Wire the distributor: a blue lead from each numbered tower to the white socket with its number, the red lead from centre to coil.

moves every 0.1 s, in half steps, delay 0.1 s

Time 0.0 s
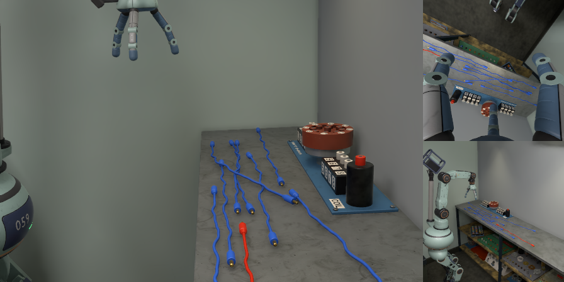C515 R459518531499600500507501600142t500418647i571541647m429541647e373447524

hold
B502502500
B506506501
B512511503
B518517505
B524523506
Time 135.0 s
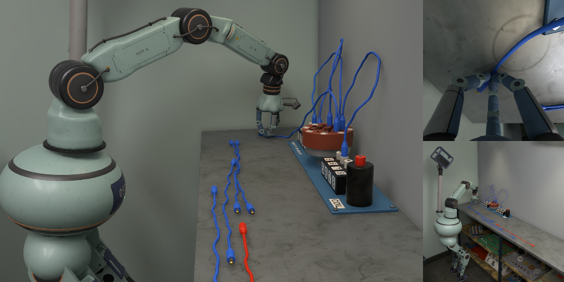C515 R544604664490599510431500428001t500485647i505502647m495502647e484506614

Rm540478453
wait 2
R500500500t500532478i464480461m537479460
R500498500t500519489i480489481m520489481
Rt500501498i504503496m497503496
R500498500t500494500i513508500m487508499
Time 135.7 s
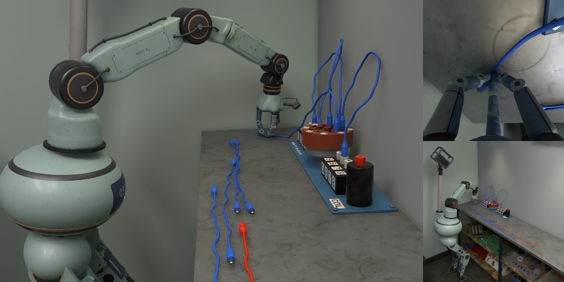C515 R544604664490599510431500428001t500486646i505503646m495504647e484506614

R500496500t500492501i515508501m486507500
R500492500t500493502i515507503m489505502
R500486500t500498501i505503501m496502501
R500478500i500500501
R500478500i498499500
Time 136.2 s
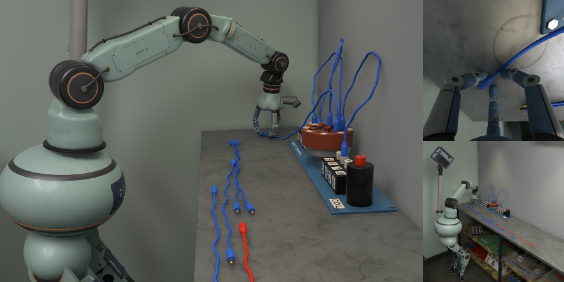C515 R544602664490599510431500428028t500478647i520512647m482511646e483505614

R498484501
R498492501
R500498500
hold
hold
hold
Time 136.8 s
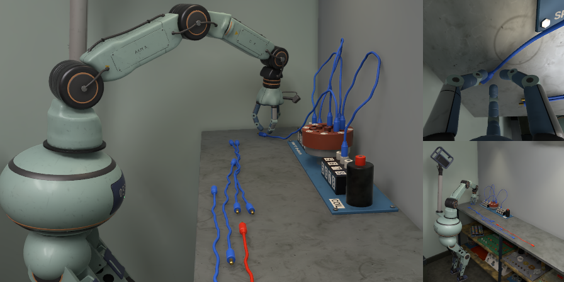C515 R544599664490599510431500428026t500479647i518511647m482510646e483503614

R500504500
R498508501
R498514504500498500500
R498518504500496500500
R498520504
R500520503
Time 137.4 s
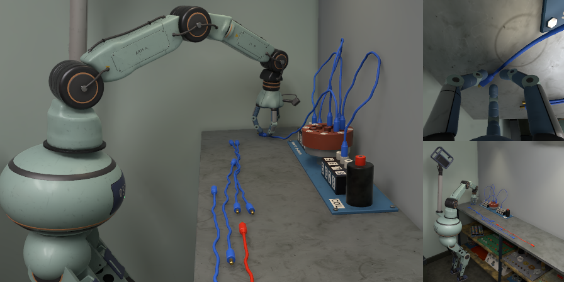C515 R543602665490599510432500426026t500479647i518511647m482510646e483506614

R498516501
R500510500
hold
hold
hold
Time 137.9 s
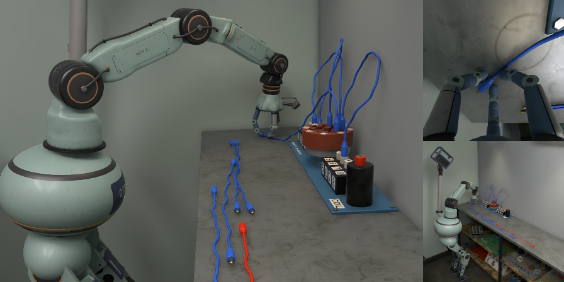C515 R543604665490599509432500426025t500479647i517510645m482511646e484507615

Rt500506499i498498501m504498500
hold
Rt500506500m504497500
Rt500504500i498499501m504497500
Rt500504500i498499501m504497500
Rt500505500m505497500
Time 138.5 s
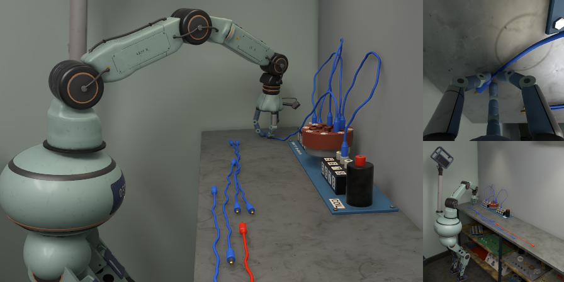C515 R543604665490599509432500426012t500487646i512507645m487507647e484507615

Rt500505500i498499501m505497500
Rt500505500i498499501m505497500
Rt500500499i502501501m506497499
Rm506496499
Rm506496499
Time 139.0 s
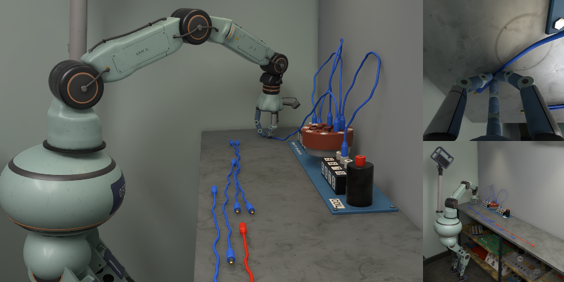C515 R543604665490599509432500426007t500488647i512507646m493505648e484507615

R498506501m506496499
hold
Rt500507497i494497497m509494494
hold
hold
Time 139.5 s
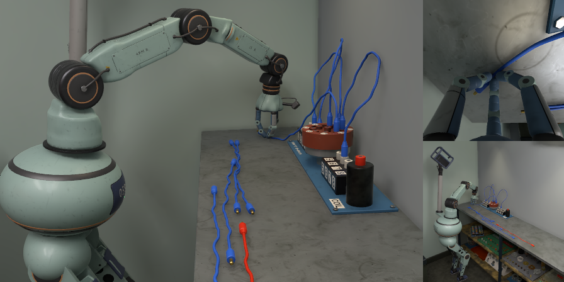C515 R543605665490599510432500426003t500488646i510506645m497504647e484507615

hold
hold
R500500500i497498499m505494496
R500498500t500502498i500499500m500496497
R500498500t500496499i505502501m491502499
Rt500491500i508504502m485505500
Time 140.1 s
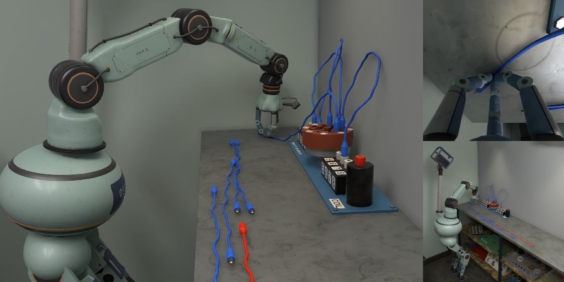C515 R543604665490599510432500426003t500488646i510506644m497505646e483507615

Rt500491501i508505502m485506501
Rt500494501m490505501
Rt500498500i504502501m496502500
Ri501500500m499501500
hold
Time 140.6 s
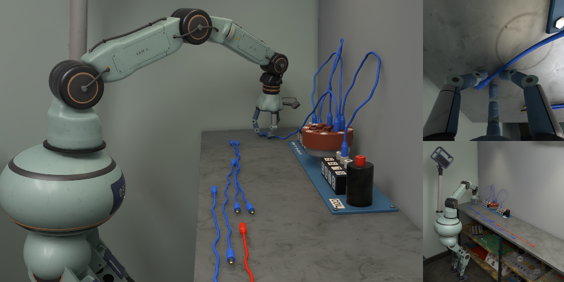C515 R543604665490599510432500426025t500479646i517510646m482510646e483507615

hold
hold
R500494500
R500486500
R498472501
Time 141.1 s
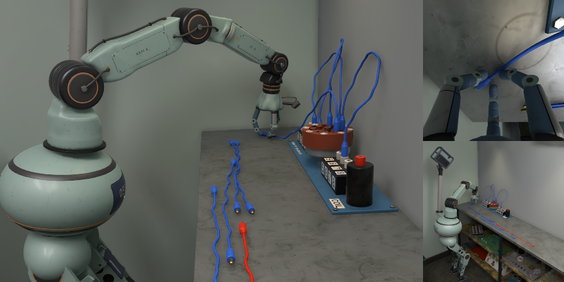C515 R543603665490599510432500426025t500479646i517510646m482510646e483506614

R495458504500498500500
R493442508500496500500
R491432512500496500500
R490442513500496500500
R490458513498496501500
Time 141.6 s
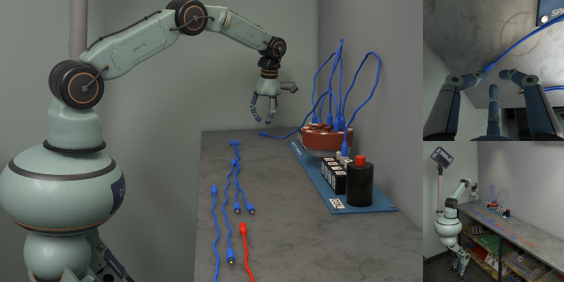C515 R542588667490599509434500425025t500479646i517510646m482510646e480499614

R493482511
R496504508500498500500
R498516504
R498518501
hold
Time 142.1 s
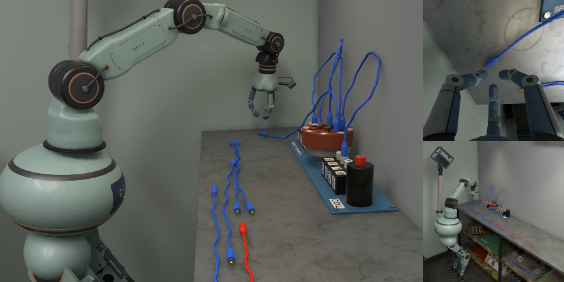C515 R540588669489599509436500423025t500479646i517510646m482510646e480499615

hold
hold
R502508499499502498500
R505520496496504495500
R508538494491508489500
R508550491487510487500
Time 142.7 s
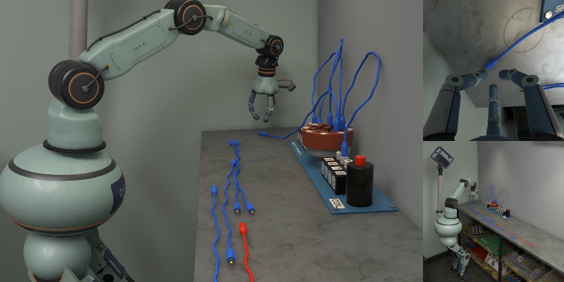C515 R541591668492599507434500425025t500479646i517510646m482510646e479500616

R507552492489508489500
R508544494494506492500
R505534496
R502528499
R500518500
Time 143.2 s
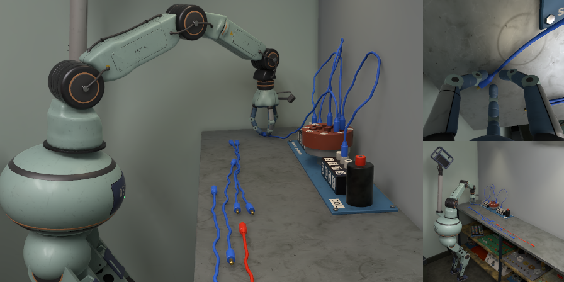C515 R543603666499600501430500429025t500479646i518510646m482510646e480505618

R500510500
Ri500500501
Rt500503499i497498499m504498499
Rt500508497i491495496m510495496
Rt500512495i486492492m515492492
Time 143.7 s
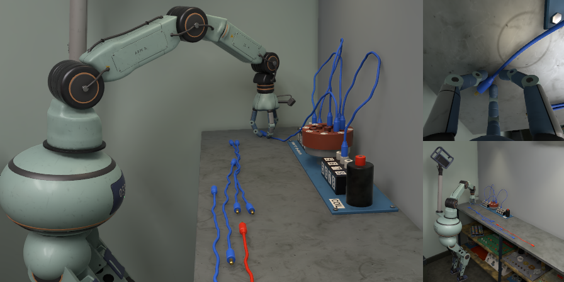C515 R543605666500600501430500429022t500481646i516509645m484509646e480505618

Rt500497502i504502502m496502502
Rt500493503i509505504
Rt500492503i511506505m488505505
Rt500496502i500500502m500499502
hold
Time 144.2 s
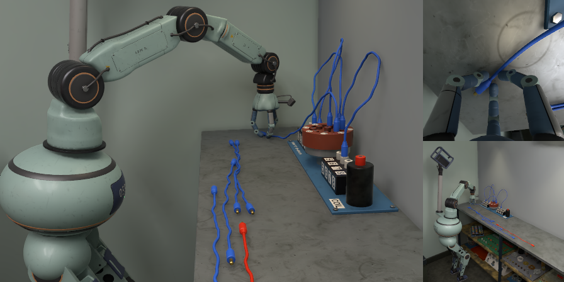C515 R543605666500600501430500429023t500480646i517510646m484510646e480505618

Rm504498500
Ri496497500m505497500
Ri496497500m505497500
R500506500i496497500m504497500
Ri496498500m505497500
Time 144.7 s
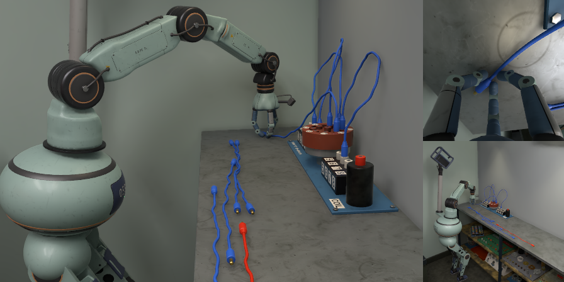C515 R543605666500600501430500429015t500480647i512507647m490506647e480505618

Ri496498500m505497500
Ri496498500
Ri496498500m504497500
Ri496498500m505497500
Ri495497500
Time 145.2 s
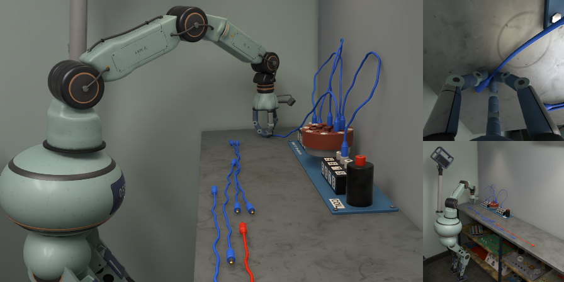C515 R543604666500600501430500429008t500479647i508504647m494503647e480505618

Rt500507497i492496495m508496495
Rt500521489i476487481m524487480
Rt500533479i463480462m537480461
Rt500535476i461479457m539478455
Rt500534477
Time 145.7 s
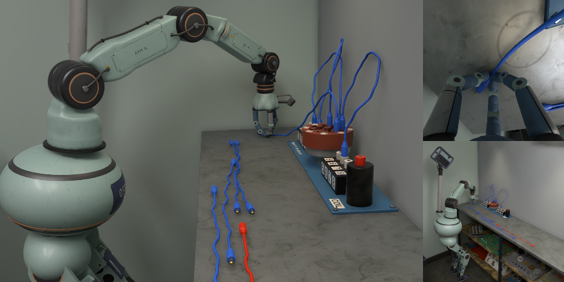C515 R543605667499600501430500429001t500484645i506501646m497502646e480505618

Ri462481458m538478456
Rt500532478i462481459
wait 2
R502502499t500530480i464482463m536479461
R502498499t500519490i479490482m521488481
Rt500503499i501503497m497502497
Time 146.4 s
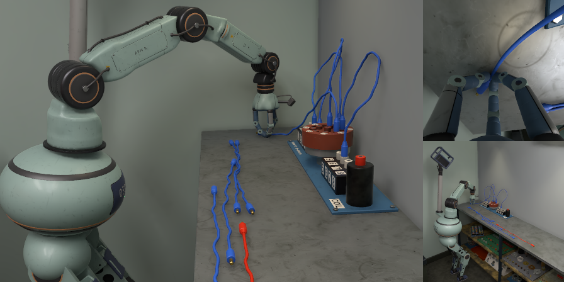C515 R543605667499600501430500429001t500484645i506501645m497502646e480505618

Rt500495501i512509501m486508500
Rt500494502i514509502m485508501
Rt500494502i514507502m486506502
Rt500498501i506503501m494502501
Ri501500500m499500500
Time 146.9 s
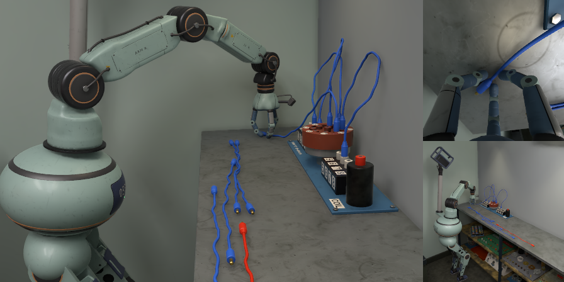C515 R543605666499600501430500429027t500479647i519511646m481511646e480505618

Rt500501500i498499500
Rt500505498i496498498m504498498
Rt500501499i499499500m501500500
hold
R497500500t500498501
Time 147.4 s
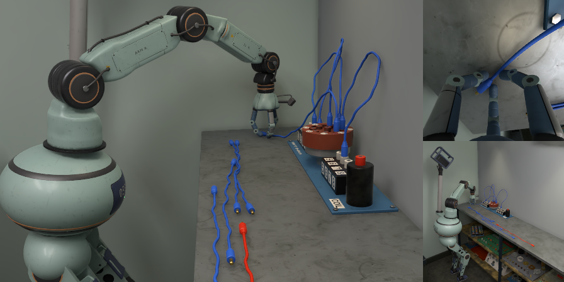C515 R543605666499600501430500429023t500481646i517510646m483510646e480505618

hold
hold
hold
hold
R500494500
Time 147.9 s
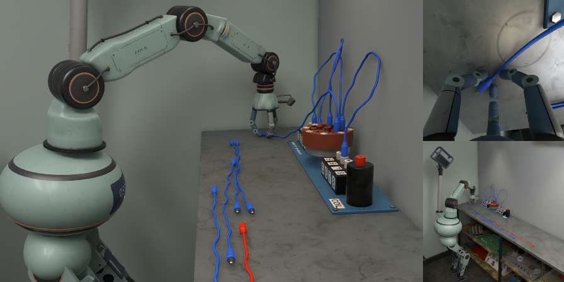C515 R543605666499600501430500429025t500479647i518510646m482511646e480505618

R500486500
R498472501
R497458505501500502500
R493442508504498505500
R493432511507496509500
